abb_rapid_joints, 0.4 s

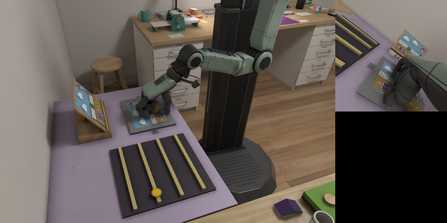R joints 77 -1 111 -7 -66 10, 190 -502 5, 1 -13 -99, 6 -99 13, 20, tips 22 30 126, 22 85 130, 8 52 89, -13 48 80. Torso joints 655. Base. Camera 940 -638 577, -78 20 -59, 25 97 -1
MoveAbsJ [76.9,-1.2,111.0,-7.4,-66.0,9.8], vmax, fine, tool0;
g_MoveTo 19.9;
Set_thumb [21.7,29.7,126.2];
Set_index [22.4,85.0,130.3];
Set_middle [7.9,52.4,89.1];
Set_ring [-13.2,48.1,79.6];
Set_torso [654.7];
Set_base [0.0,0.0,0.0];

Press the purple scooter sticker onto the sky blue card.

MoveAbsJ [78.6,-0.5,114.3,-6.0,-69.9,7.5], vmax, fine, tool0;
g_MoveTo 30.7;
Set_thumb [23.1,18.7,132.8];
Set_index [21.4,89.0,130.3];
Set_middle [8.0,52.5,88.9];
Set_ring [-13.3,48.2,78.8];
